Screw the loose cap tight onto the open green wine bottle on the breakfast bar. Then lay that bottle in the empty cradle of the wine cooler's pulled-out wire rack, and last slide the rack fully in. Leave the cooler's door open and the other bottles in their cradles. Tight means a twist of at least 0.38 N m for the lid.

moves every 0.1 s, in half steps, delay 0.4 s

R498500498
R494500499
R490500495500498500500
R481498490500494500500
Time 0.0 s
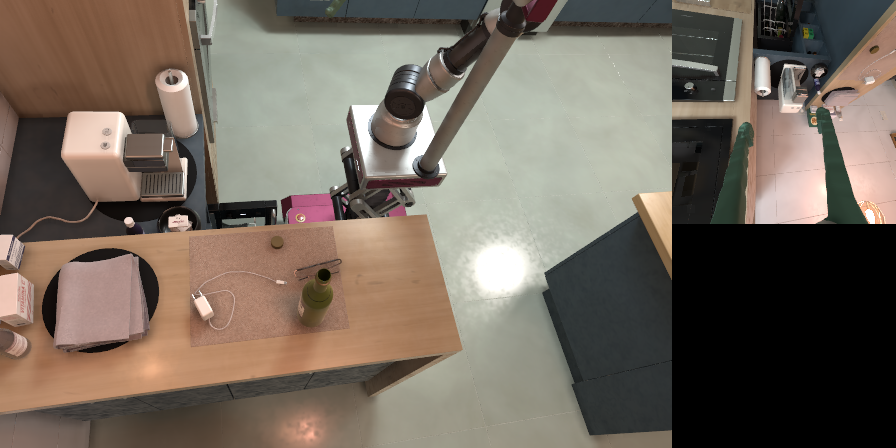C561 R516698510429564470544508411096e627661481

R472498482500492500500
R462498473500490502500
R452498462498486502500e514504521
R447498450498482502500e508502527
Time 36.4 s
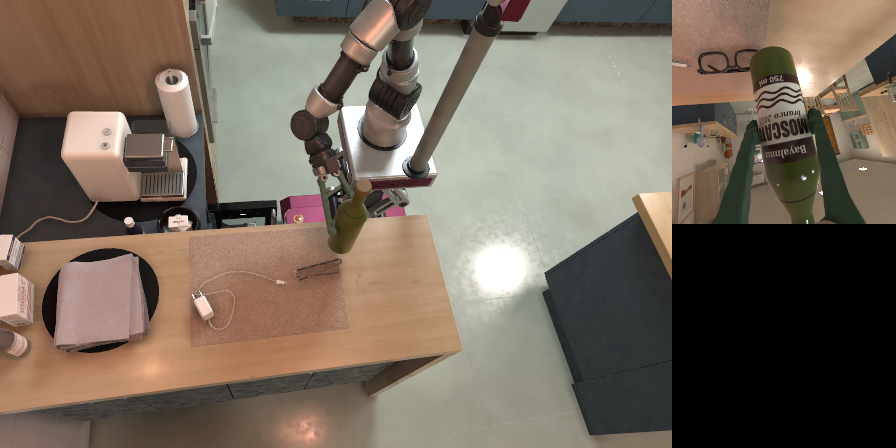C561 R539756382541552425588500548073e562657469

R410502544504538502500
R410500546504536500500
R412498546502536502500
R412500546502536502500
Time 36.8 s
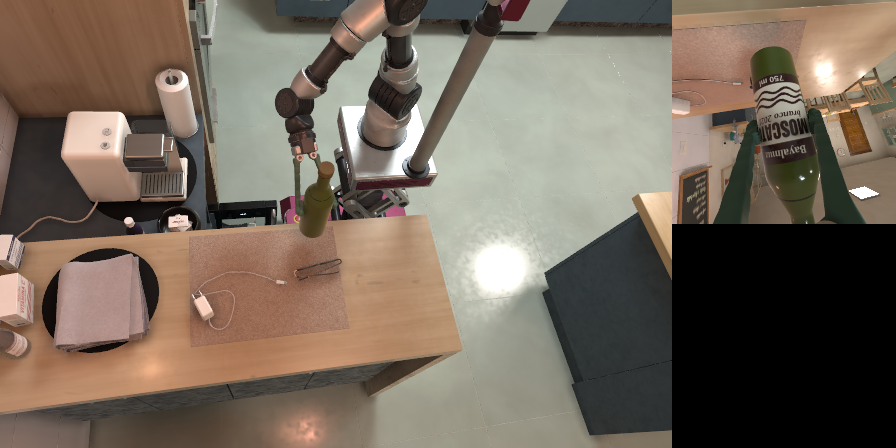C561 R519757392522554419597499526073e561656472

R412500546502538502500
R412500546502538502500
R419500543504534502500
R427500541504530500500
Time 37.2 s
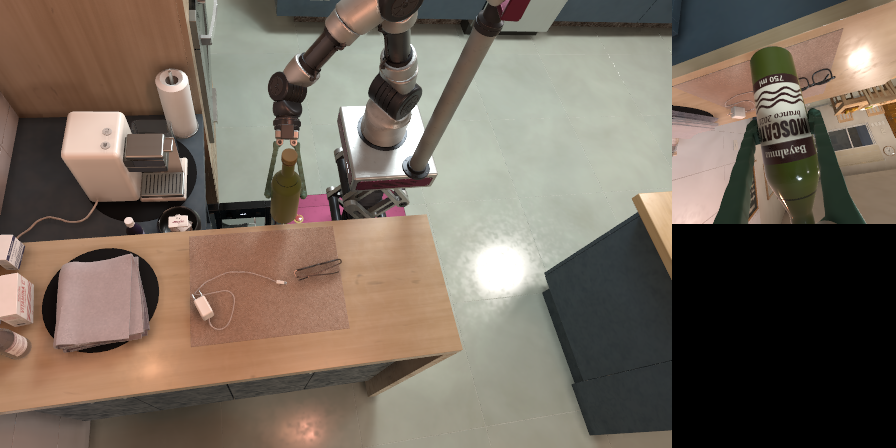C561 R499759401500556417600499499073e559656474

R444498531502524500500
R456496526500520502500
R472494519500514502500
R487494511500508502500
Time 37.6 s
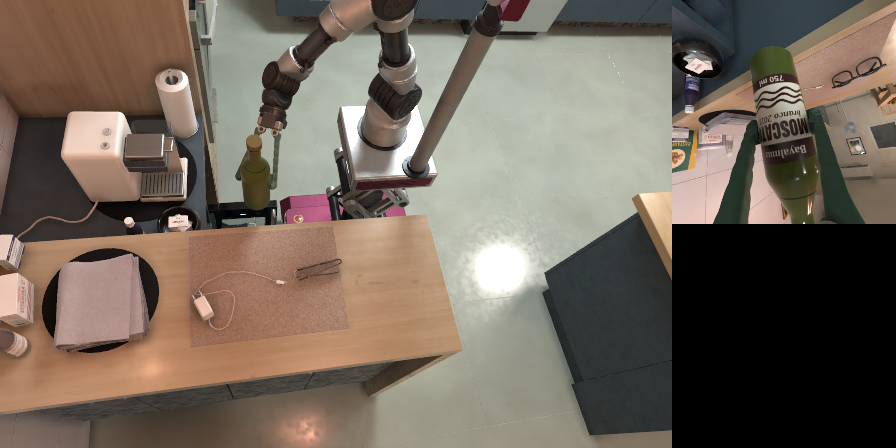C561 R479761410478558422596499472073e556657474

R498494504
hold
R504492502
hold
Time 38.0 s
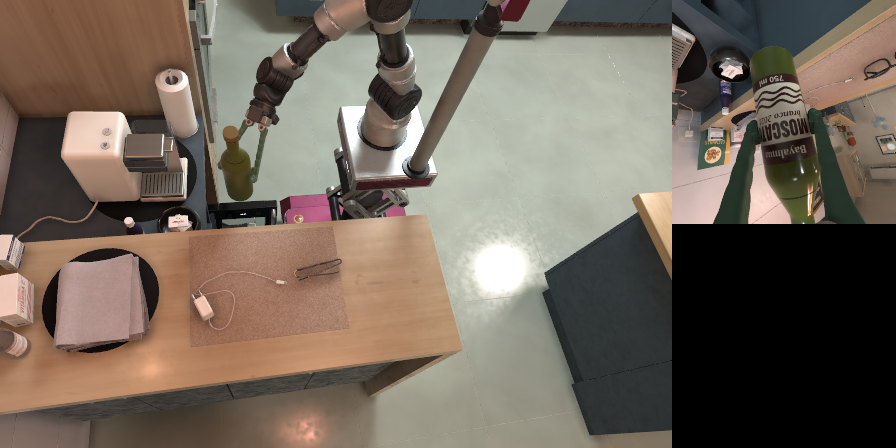C561 R470761415468559426592500460073e555658474

hold
R506496503
R507502507500500500500
R505512512502500500500
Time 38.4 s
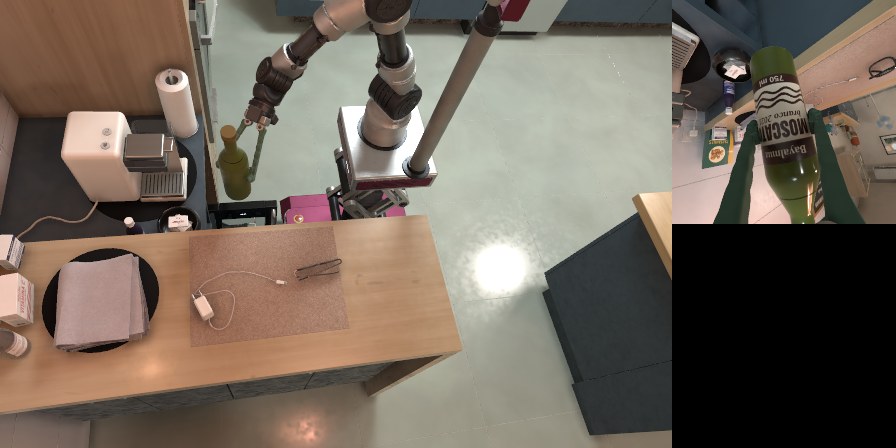C561 R469761415467559426591500460073e555658474

R504522518502498500500
R502530522504496500500
R503540530506496497500
R505546536506494497500
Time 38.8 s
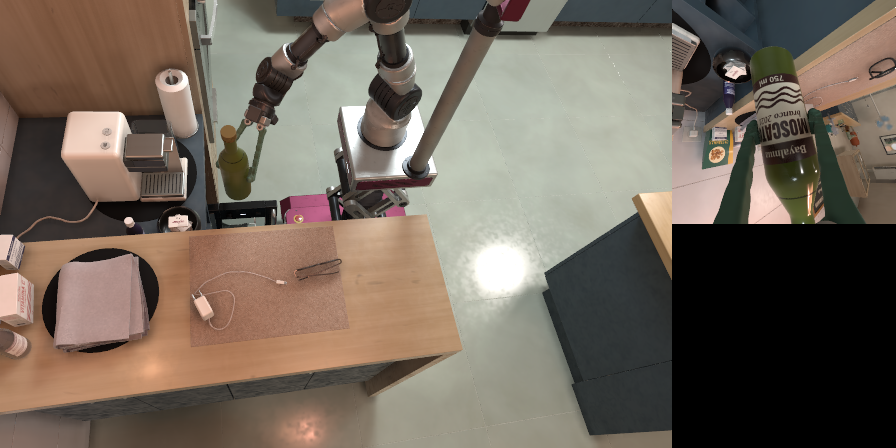C561 R470763416467559426591500460073e553658473

R506556542508494497500e418542485
R504560548510492497500e415546493
R505562556510490495500e414548502
R507564560510488495500e413552510
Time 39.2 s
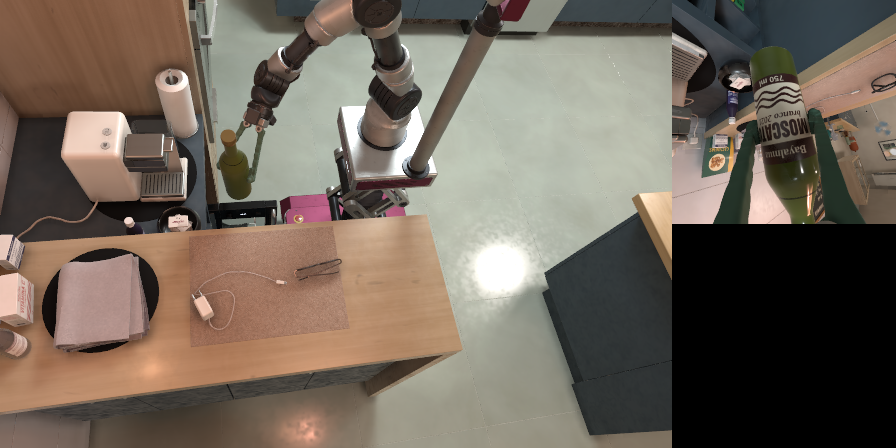C561 R469772421471562427593500462073e546662471

R508568566512486497500e413554518
R510568571516484497500e416556525
R511572581518480496500e417558535
R510572589518476496500e419562543
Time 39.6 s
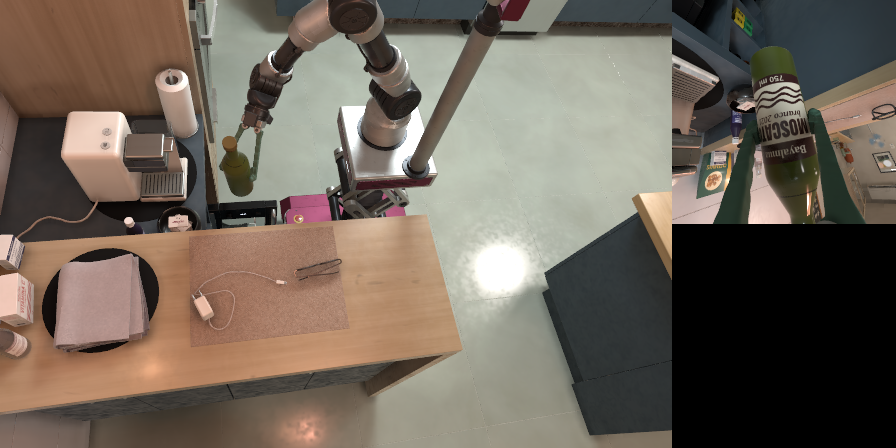C561 R469787431478568430595499469073e532668473

R513578601522472498500e422568547
R511574603524468500500e430566544
R511568603526464500500e437564536
R510570612530458503500e442566523
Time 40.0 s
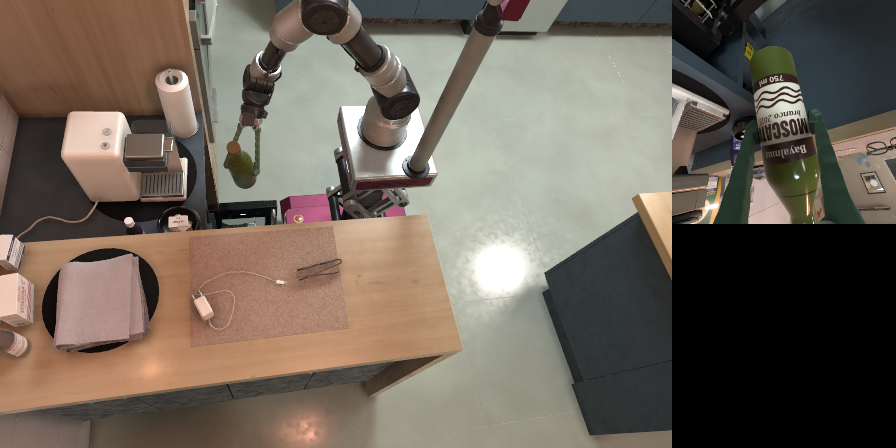C561 R471804447490576436599499483073e519677481

R507574620535448507500e445568511
R504582632543438512500e446572501
R499578625546434520500e454566498
R497570603540436525490e462558501
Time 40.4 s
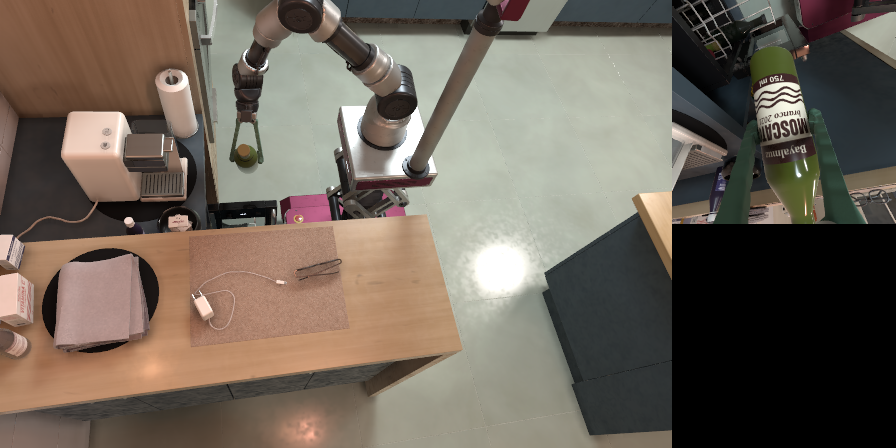C561 R472822470506587451600499510073e508686491

R495556577532444523500e466554505
R495548555526452522500e468552505
R496546541522456522500
R498542526518460523500
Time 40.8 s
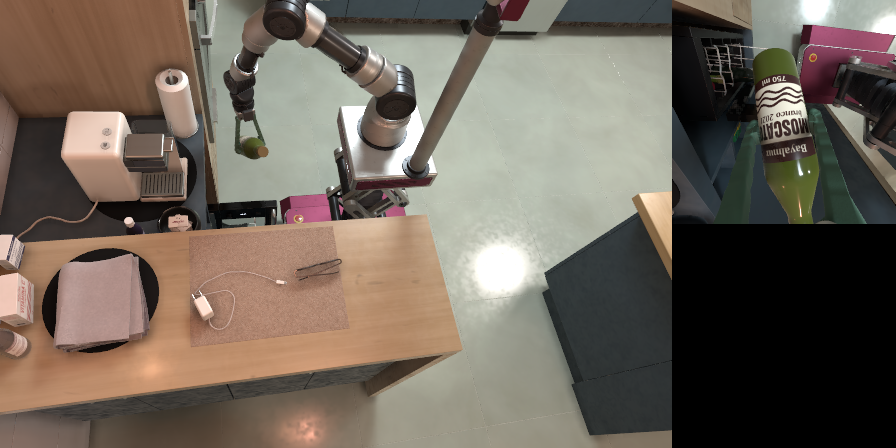C561 R472841497510598485584500555072e501696495

R502542520514462523500
R503540512512464521500e472562496
R505540506510466519500e470566483
R504538496508468517500
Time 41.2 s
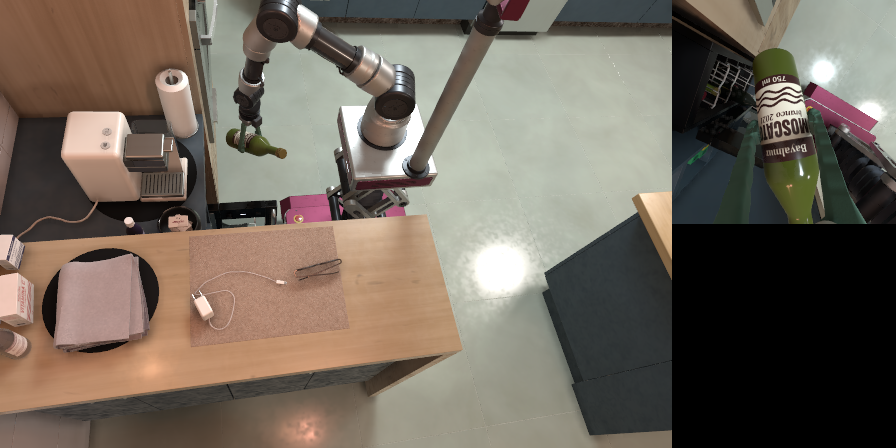C561 R470854508494600505558499581072e496703499

R507534491508470517500
R509532487506472518500
R513530483503474516500e478566482
R512528479503476514500
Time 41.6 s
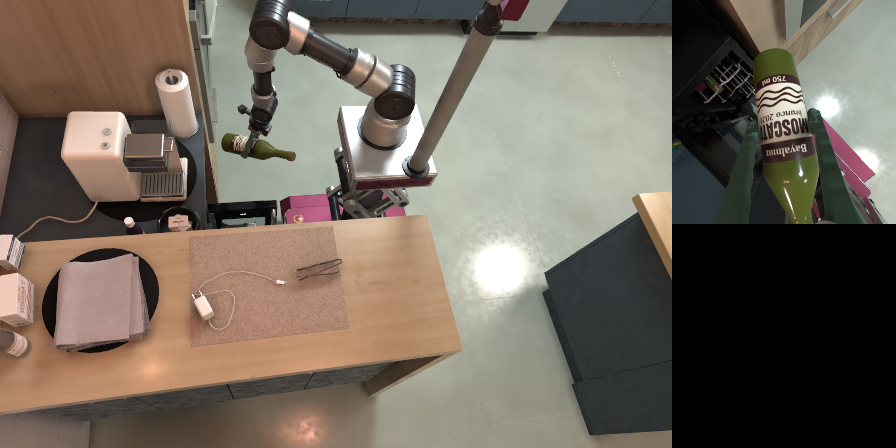C561 R469865510475597508533500594072e491715501

R514524477503476512500
R514522475501478512500
R516518475499480512500
R516514475499482510500
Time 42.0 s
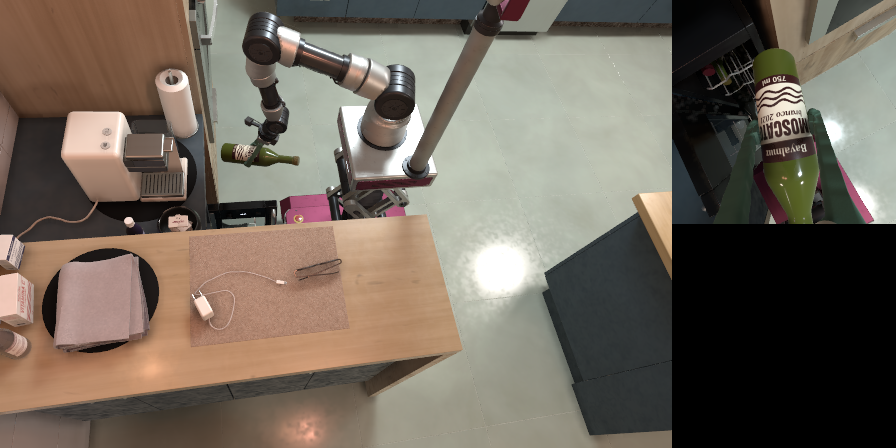C561 R470874507461592505512500599072e487728500

R516510477501484508500
R512506481501488506500e497522494
R513504483498492504500
R511500489498494504500
